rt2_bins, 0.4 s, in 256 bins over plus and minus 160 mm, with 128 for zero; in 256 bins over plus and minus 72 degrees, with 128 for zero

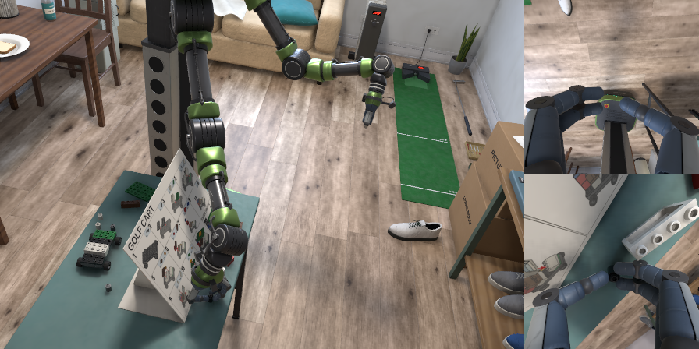R 426 -743 13, 6 8 -99, 61 79 10, 7, tips 0 -12 129, 12 11 131, -12 12 130. L 658 153 160, 0 0 -100, 5 -100 0, 20, tips 0 19 129, 12 -18 131, -12 -18 131. Base. Camera 747 -1443 1142, -22 73 -64, 92 37 10

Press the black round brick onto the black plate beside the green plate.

0 134 118 200 122 121 115 249 128 128 128 128 128 128 128 128 128 128 128 128 128 128 128 213 128 128 128 128 128 128 128 128 128 128 128 128
